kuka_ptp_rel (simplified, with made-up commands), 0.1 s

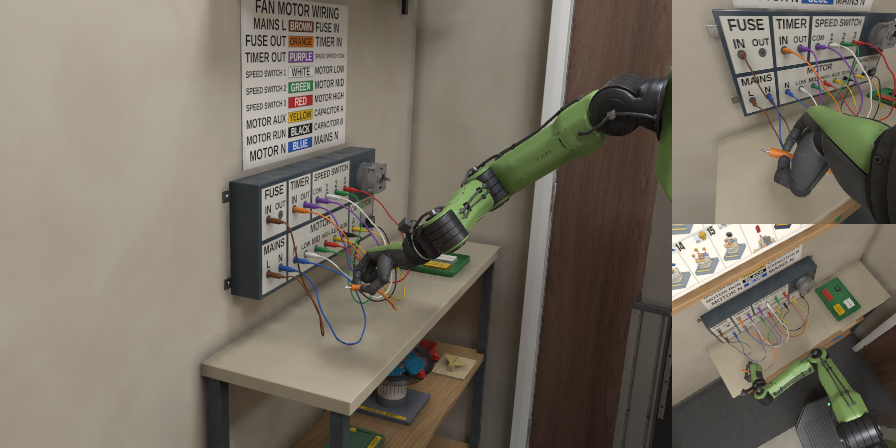R joints -15 53 108 -94 146, 374 -551 158, 50 -32 -81, -50 -86 3, 1, tips 17 35 106, 19 57 107, 6 44 64, -11 43 57. Torso joints 847. Base. Camera 1461 206 647, -77 -58 -25, -61 80 2

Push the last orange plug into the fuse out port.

PTP_REL {A1 1.20, A2 2.11, A3 -0.01, A4 -3.20, A5 3.19}
GRIP(0.0)
SET_thumb({thumb_x 0.0, thumb_y 0.9, thumb_z 0.0})
SET_index({index_x -0.4, index_y -1.4, index_z -0.8})
